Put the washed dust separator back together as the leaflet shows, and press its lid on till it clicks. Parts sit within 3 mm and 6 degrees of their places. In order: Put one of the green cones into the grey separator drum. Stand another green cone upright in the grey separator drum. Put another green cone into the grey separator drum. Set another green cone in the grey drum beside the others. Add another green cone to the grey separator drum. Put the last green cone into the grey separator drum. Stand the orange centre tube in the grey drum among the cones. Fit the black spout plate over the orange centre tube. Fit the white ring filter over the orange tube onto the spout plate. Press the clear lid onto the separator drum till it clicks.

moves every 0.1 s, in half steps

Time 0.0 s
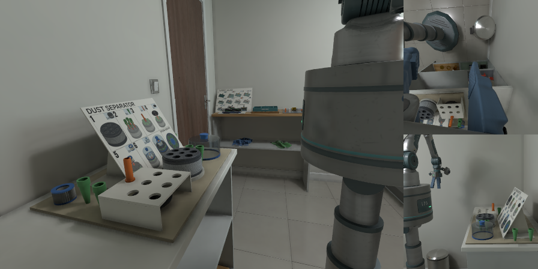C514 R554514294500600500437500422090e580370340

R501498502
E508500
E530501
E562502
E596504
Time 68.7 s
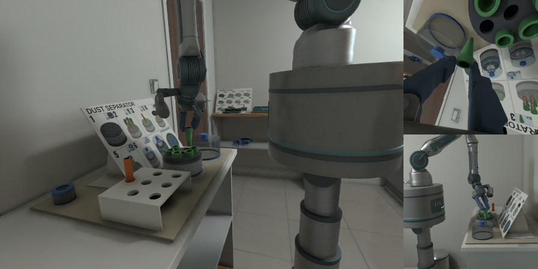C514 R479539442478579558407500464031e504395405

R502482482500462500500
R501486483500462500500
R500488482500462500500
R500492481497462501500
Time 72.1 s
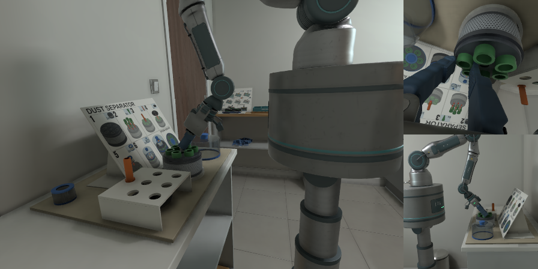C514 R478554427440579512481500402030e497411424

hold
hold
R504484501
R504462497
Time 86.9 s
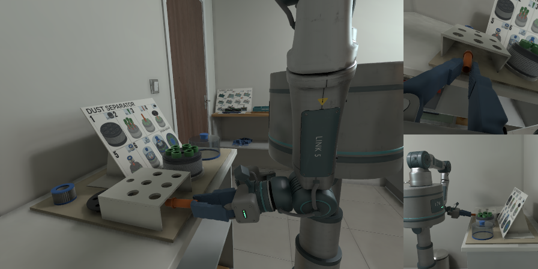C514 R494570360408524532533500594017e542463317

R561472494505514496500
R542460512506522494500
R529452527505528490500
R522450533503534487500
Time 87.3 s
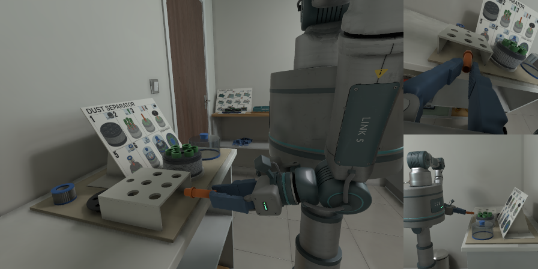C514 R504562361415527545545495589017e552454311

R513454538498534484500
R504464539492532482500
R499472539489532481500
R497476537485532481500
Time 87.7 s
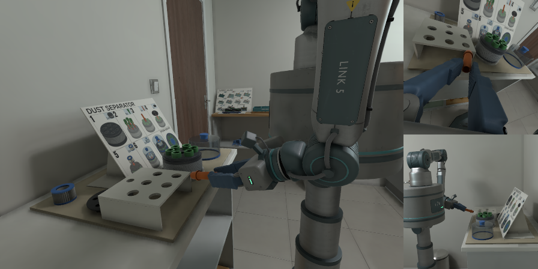C514 R506555368432539561564491577017e544436316

R496478534483530482500
R495478534483528480500
R495480534483528480500
R492482532482528481500
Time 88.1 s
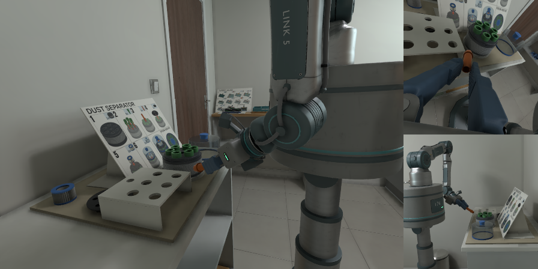C514 R505551375452556568577490563017e533420327

R493482531483528481500
R493482530482526482500
R494482530482526481500
R493482530481526482500
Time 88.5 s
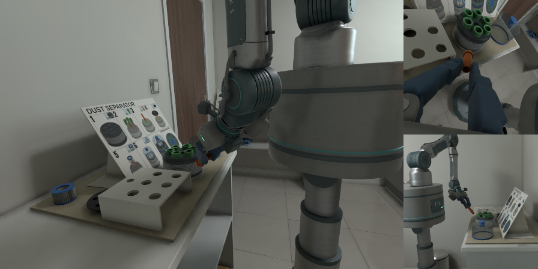C514 R503547382475570567586485548017e523408342

R493484530479528481500
R492484529479528481500
R493482526481526481500
R493482524480526482500
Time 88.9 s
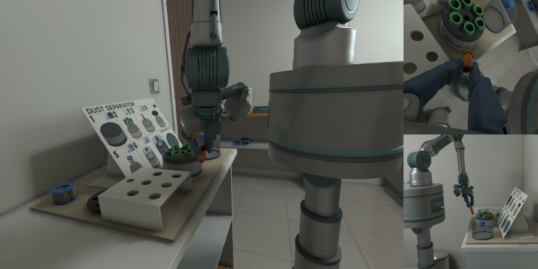C514 R500544388498581558592479533017e515398359

R494482524480528483500
R494480526479528483500
R494480526480526485500
R493480525480526486500
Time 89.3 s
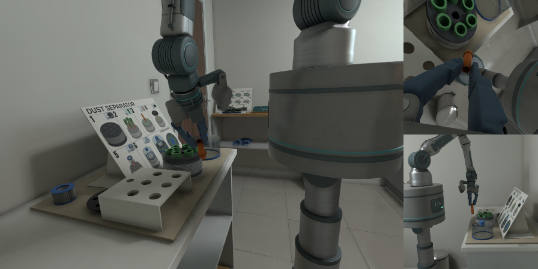C514 R498541393519588543594471518017e511393375

R493478523479528487500
R494478521476528489500
R493476521477528493500
R493476519477530494500
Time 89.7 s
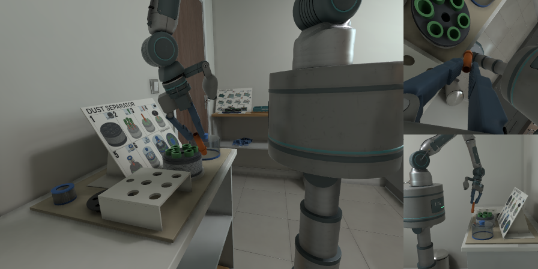C514 R496536398533592523594466504017e510389390

R494476515478530497500
R495476512478530505500
R498476506480528514500
R498478506483526521500
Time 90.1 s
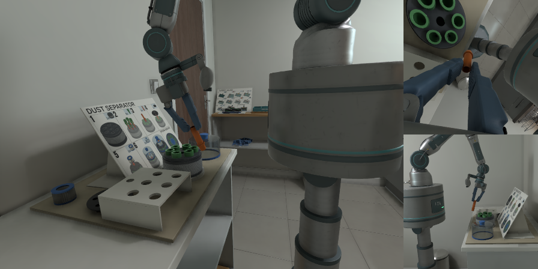C514 R494532400533595500594468489017e512384402

R491484513487524526500
R484492525488522526500
R470502543491520528500
R461512559495520530500
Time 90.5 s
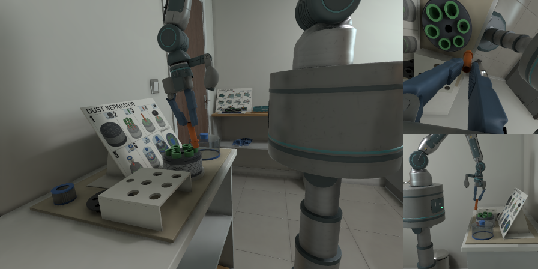C514 R490530406513598488596484475017e517379411

R460516565499514525500
R466518559500510519500
R476514542502506512500
R486508526503502508500
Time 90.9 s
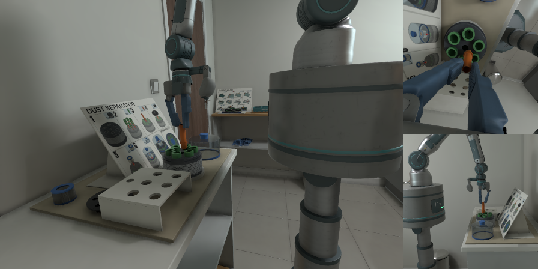C514 R482534418498599486594498467017e516381420

R494502513502500506500
R498500507
R501500504
hold
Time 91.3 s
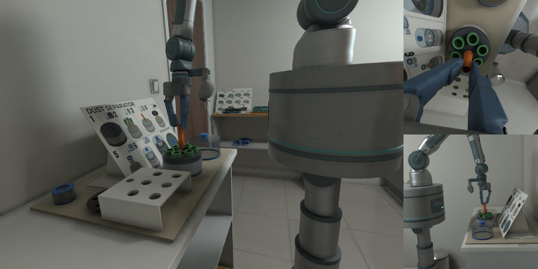C514 R481535420495599487595500467017e516382421

hold
hold
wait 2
R504502499498500501500
R502508499496500499500
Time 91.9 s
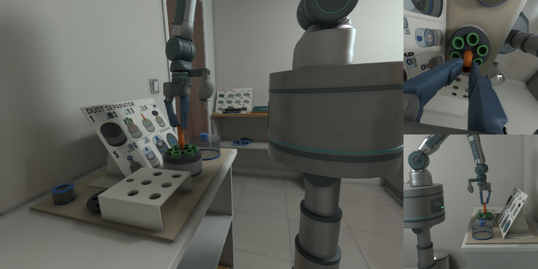C514 R481535419495599487594500467017e515382422

R502516499494500500500
R502522499
R502522499
R504520499
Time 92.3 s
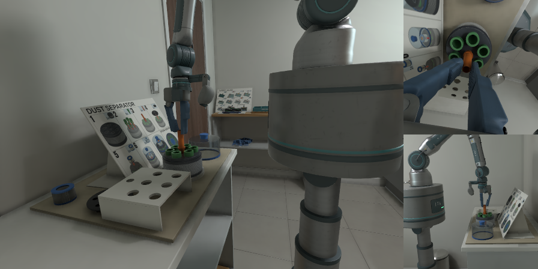C514 R481540419496599484594499467017e512386423

R504516501
R504512501
R503508501
R502504499
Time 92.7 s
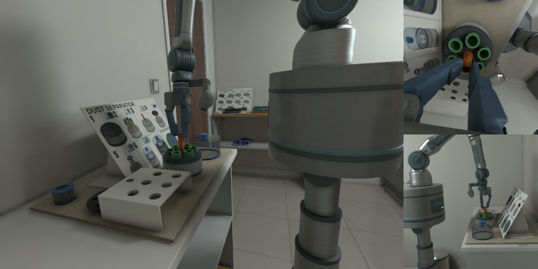C514 R481543419496599484595499467017e510389424

hold
hold
R504498501
hold
R504498501500500500526
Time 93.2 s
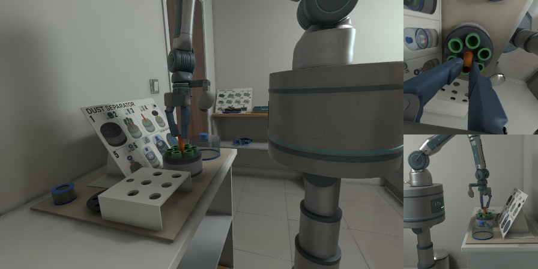C514 R481544419495599484594499467017e510389424

hold
R504494499
R504474499
R503452497499502503500
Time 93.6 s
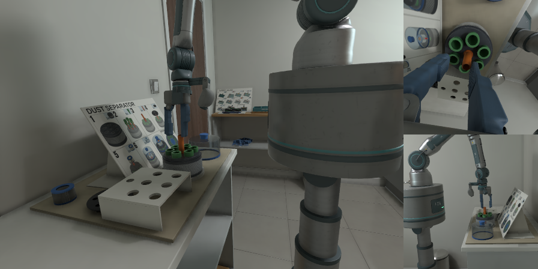C514 R481540419495599484594499467043e511387423

R503436497
R498436494500506500500
R483456487501514502500
R466482479501522504500
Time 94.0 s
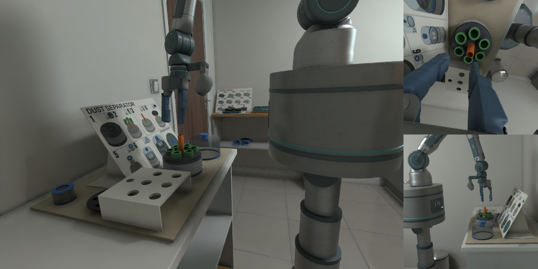C514 R478530417492599485592501460043e518379420

R453506474502528506500
R445518468503534507500
R443522465502536508500
R445520464501536509500
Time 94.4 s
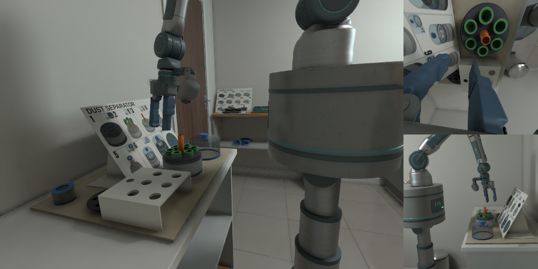C514 R466534410485598489579505439043e514382414

R449520463500536510500
R451520462499536511500
R453522462498536510500
R454520462499536510500
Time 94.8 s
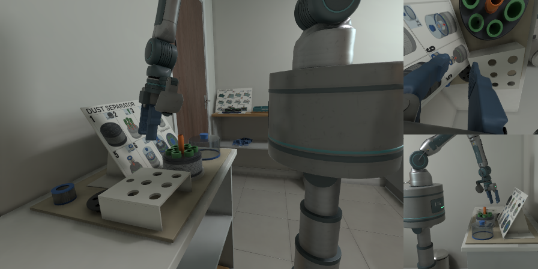C514 R455540402476597494559510420043e508388407

R458520460498536509500
R460520459499536509500
R462520460496536510500
R463520460497536510500
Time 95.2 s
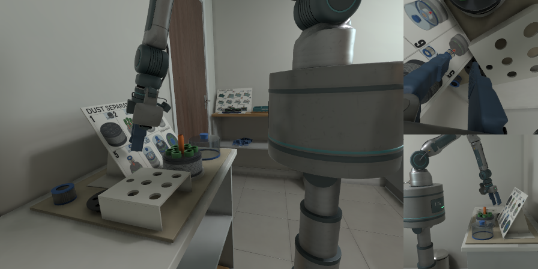C514 R447545393470595500535511407043e504395398

R464518462497534512500
R468520460496534511500
R470522462495536511500
R468522462495536511500
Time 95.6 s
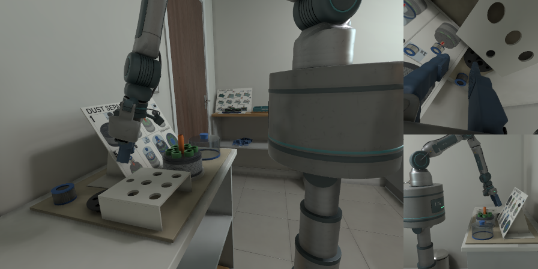C514 R439550385464593506508510401043e501402389

R467522464496534514500
R469522465495534514500
R467522467494534514500
R467522472493532512500
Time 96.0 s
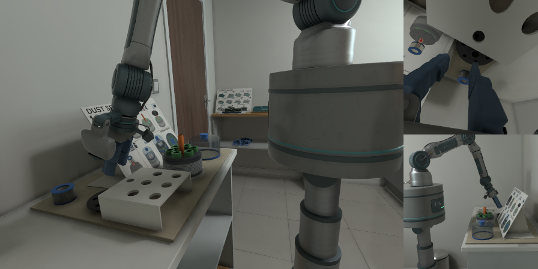C514 R432556377458590513482505402043e499410381

R473520477493526511500
R480516481496522509500
R486508487498516507500
R493504492497510505500
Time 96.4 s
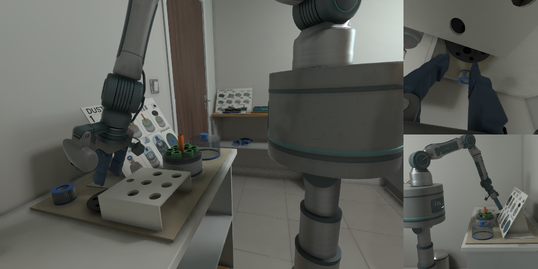C514 R427559374455588516468501405043e497417377

R498500494
R501500497499502503500
hold
hold
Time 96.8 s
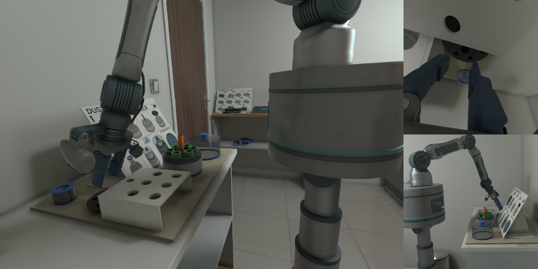C514 R426559373454588516466500406043e497418376

hold
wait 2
R503516503
R504534505
R504542505
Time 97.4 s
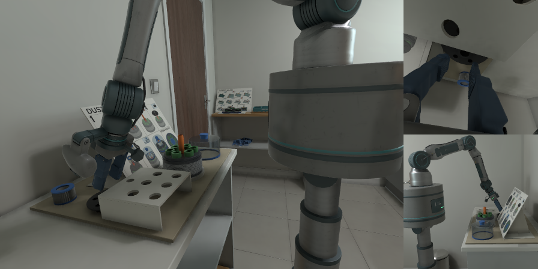C514 R427563374455588516466500406043e496421376

R504536505
R506526504
R506514506
R506504504
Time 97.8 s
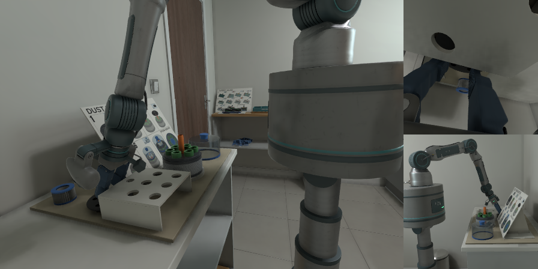C514 R427570374454588516466500406043e495427376

R506502504
hold
hold
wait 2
R504498501500500500478
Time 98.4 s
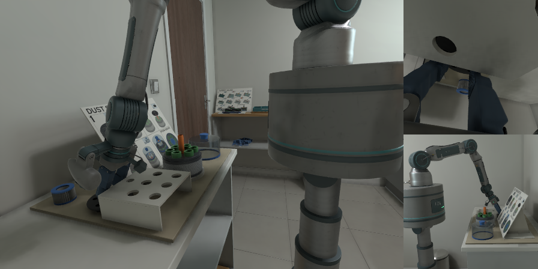C514 R427570375454588516466500406043e495427376

hold
hold
hold
hold
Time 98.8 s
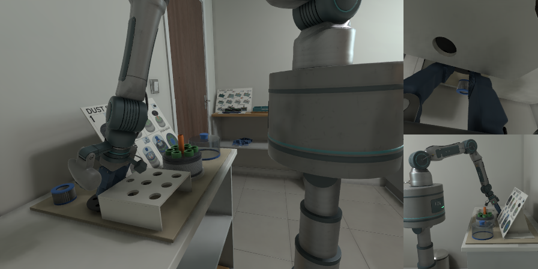C514 R427570375455588516466500406031e495427376

hold
R501494502
R487480500
R473464501
R461456499
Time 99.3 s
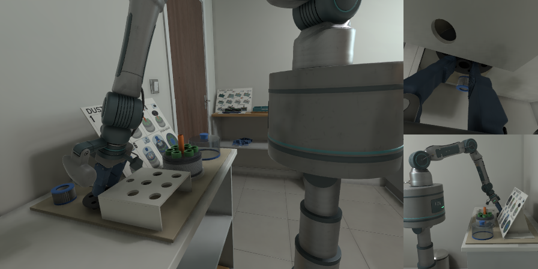C514 R424567375455588516466500406031e495426377

R456454497
R470448487
R493440479501500502500
R522436484
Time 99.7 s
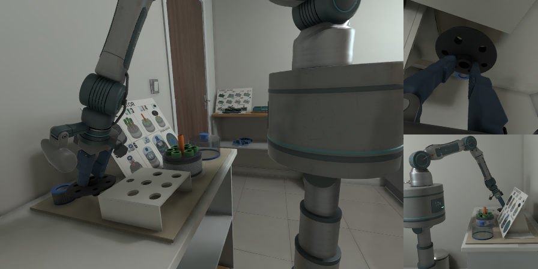C514 R417557372454587516466500406031e496420377

R544440499
R566444517500498500500
R584448531
R594452537500498500500
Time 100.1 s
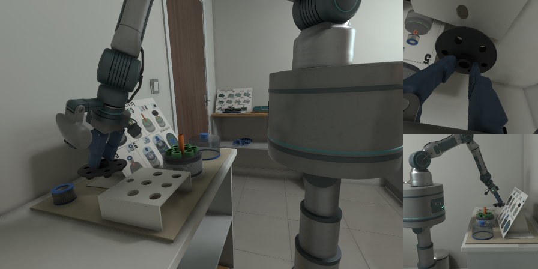C514 R429545374454587516467500405031e502405378

R594456539502498499500
R593458542502498499500
R592460547501498497500
R588464557499498498500
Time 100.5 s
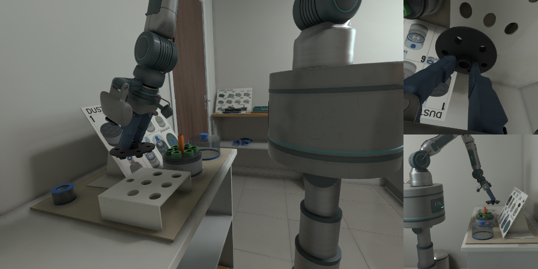C514 R448536383453587515469500405031e510391383

R584470565500498500500
R578480574500498500500
R571486580502496499500
R562494585
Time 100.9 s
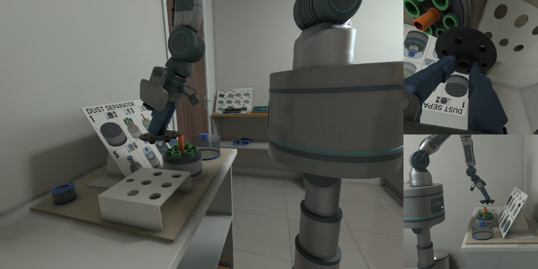C514 R464531398453587514472500404031e514383393

R552498585500498500500
R544502575500498500500
R537500562
R527500542502500499500
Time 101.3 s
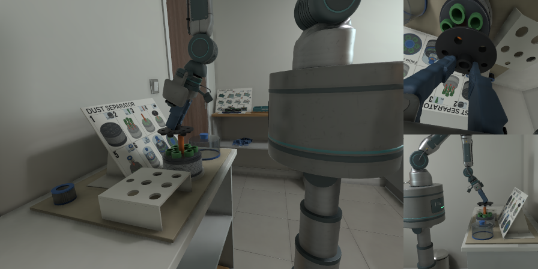C514 R473532414453587513474499404031e514381406

R516498527
R510498514
R506498507
R505498503
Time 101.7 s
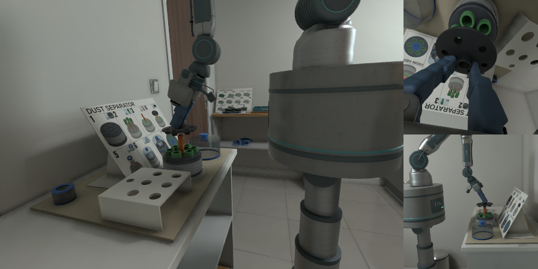C514 R475532418453587513474500404031e514381409

R502498501500498500500
R502496501
R502496501500500500500
hold
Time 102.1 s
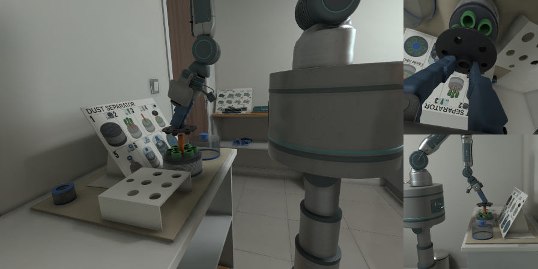C514 R475532418453587513474500403031e514381409

hold
R504502499
R504510499
R503518497
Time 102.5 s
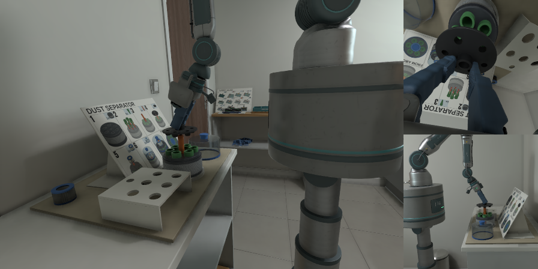C514 R475534418453587513474500403031e513382409

R503524497500502500500
R504530499
R504536499
R504536501
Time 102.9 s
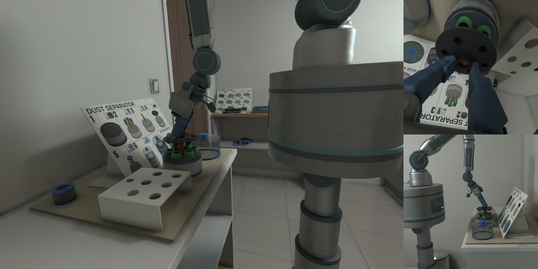C514 R475541417453587513473500404031e508389409

R502532501
R504528499
R504524499
R504518499
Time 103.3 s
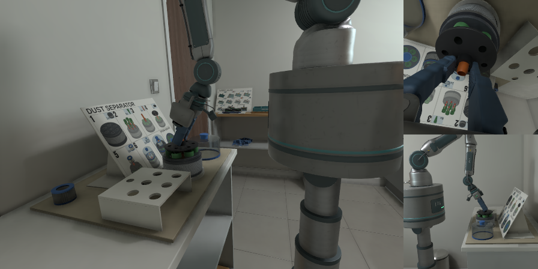C514 R475548417453587513473500404031e503396409

R502512501
R502508501
R504504501
R504500499
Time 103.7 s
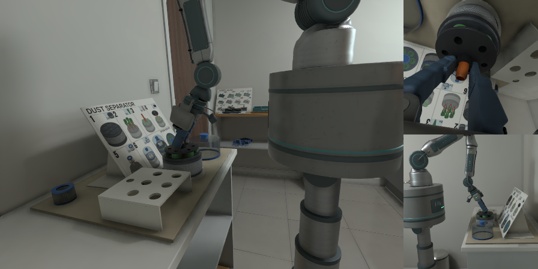C514 R475550417453587513473500404031e502399409

hold
hold
R502498501
R502498501500500500539
hold
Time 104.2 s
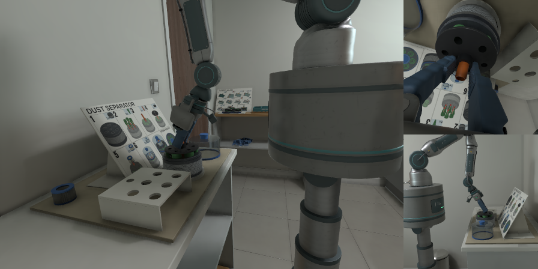C514 R475550417453587513473500404032e502399409

hold
hold
hold
hold
R504494499
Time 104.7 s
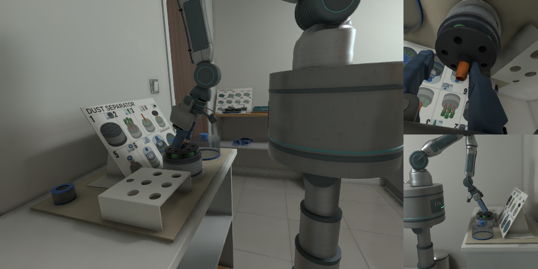C514 R475550417453587513473500404070e501399409

R503474497
R503450495
R501428496
R498420492
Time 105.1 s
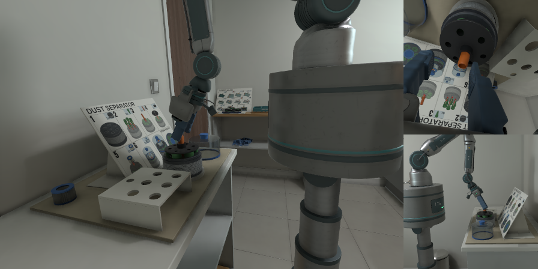C514 R475541417453587513473500404070e507390408

R487436483501500502500
R471462471501500504500
R450490456501498504500
R434508444502496506500
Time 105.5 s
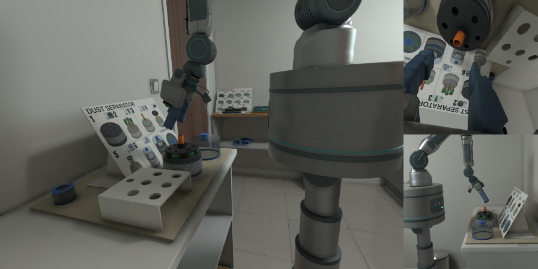C514 R469532411451586514474500404070e513382402

R428518435502496506500
R424518431502498508500
R424518429502498508500
R424518429500496506500
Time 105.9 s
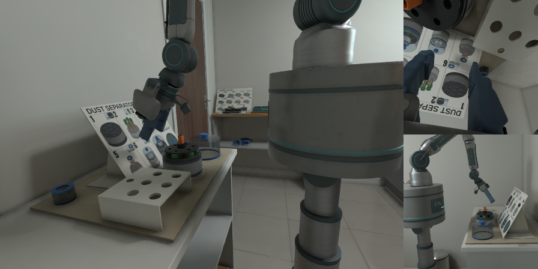C514 R452537396448584514475501403070e508390391

R423518431500496506500
R422520433500496508500
R422520432
R423520434501498506500
